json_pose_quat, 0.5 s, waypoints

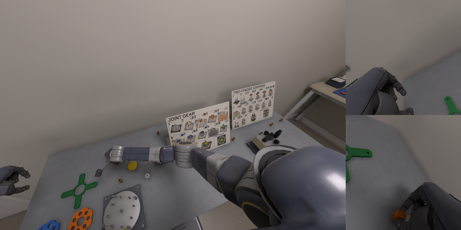R 495 202 24, 0 0 -100, 80 61 0, 2, tips 15 35 124, 16 59 125, 7 44 70, -10 40 62, -21 40 56. L 405 440 252, 17 3 -99, -97 -17 -17, 14, tips 15 -26 124, 15 -68 125, 7 -43 74, -10 -40 66, -22 -39 59. Base. Head -20 46. Camera 109 -25 726, 65 -24 -72, -34 -94 0
{"right": {"position": [0.495, 0.202, 0.024], "rotation": [0.001, -0.444, -0.896, -0.002], "gripper": 0.002, "thumb": [0.015, 0.035, 0.124], "index": [0.016, 0.059, 0.125], "middle": [0.007, 0.044, 0.070], "ring": [-0.010, 0.040, 0.062], "little": [-0.021, 0.040, 0.056]}, "left": {"position": [0.405, 0.440, 0.252], "rotation": [0.065, -0.764, 0.639, -0.055], "gripper": 0.014, "thumb": [0.015, -0.026, 0.124], "index": [0.015, -0.068, 0.125], "middle": [0.007, -0.043, 0.074], "ring": [-0.010, -0.040, 0.066], "little": [-0.022, -0.039, 0.059]}, "base": [0.000, 0.000, 0.000], "head": [-0.350, 0.800]}

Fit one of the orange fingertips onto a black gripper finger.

{"right": {"position": [0.494, 0.202, 0.048], "gripper": 0.000, "thumb": [0.016, 0.048, 0.119], "index": [0.018, 0.047, 0.121], "middle": [0.007, 0.044, 0.065], "ring": [-0.010, 0.041, 0.057], "little": [-0.021, 0.040, 0.052]}, "left": {"rotation": [0.066, -0.764, 0.639, -0.054], "index": [0.015, -0.067, 0.125], "little": [-0.021, -0.039, 0.059]}}
